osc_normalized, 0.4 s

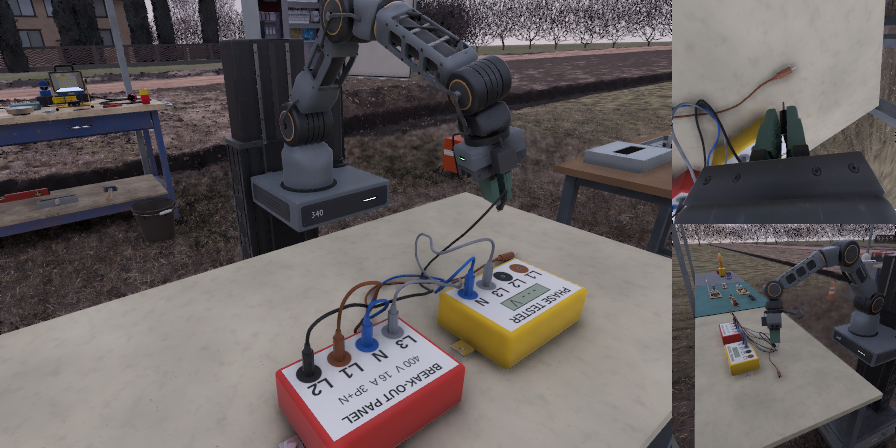R 607 60 993, 10 30 -95, 32 89 32, 11. Base. Camera 995 -531 1231, -76 50 -40, 56 83 -3

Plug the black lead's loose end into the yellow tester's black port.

[0.224, -0.289, -0.023, -0.191, -0.306, 0.266, 1.00, 0.000, 0.000, 0.000]
